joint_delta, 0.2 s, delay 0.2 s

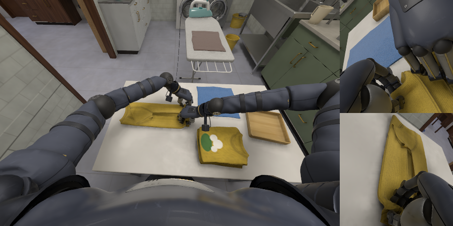R joints 87 45 -123 115 60 -22 15, 425 -88 17, 1 2 -100, 36 93 3, 14, tips 15 34 123, 21 63 125, 4 64 125, -12 61 122, -28 62 109. L joints 63 9 -78 63 92 -56 -50, 543 -91 18, 0 -3 -100, 5 100 -3, 9, tips 16 -38 122, 21 -62 125, 4 -63 125, -13 -60 122, -28 -62 109. Torso joints 695. Base. Head 0 57. Camera 119 0 593, 54 0 -84, 0 -100 0

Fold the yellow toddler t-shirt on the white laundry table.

R498495502496500500501486t502522492i499487496m500493498r500498500l500497500 L499504501502500499498491t501484493i499511496m501507498r500502500l500502500 B500500500 E499500
